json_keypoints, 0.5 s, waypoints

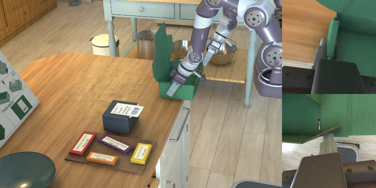R 397 -148 53, 42 38 -82, 18 -93 -33, 0. L 492 120 33, 48 1 -88, 3 -100 0, 13. Base. Camera 64 1664 983, 30 -81 -51, -95 -32 -5
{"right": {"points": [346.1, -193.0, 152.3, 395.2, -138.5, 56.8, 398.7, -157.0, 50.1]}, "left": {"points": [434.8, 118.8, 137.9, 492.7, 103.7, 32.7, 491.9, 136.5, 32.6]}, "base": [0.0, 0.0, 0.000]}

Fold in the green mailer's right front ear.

{"right": {"points": [394.7, -133.6, 165.9, 435.2, -82.8, 64.5, 437.7, -101.5, 58.1]}, "left": {"points": [434.5, 118.7, 137.2, 492.1, 106.0, 31.9, 491.7, 133.0, 31.8]}, "base": [0.2, 0.1, 0.000]}
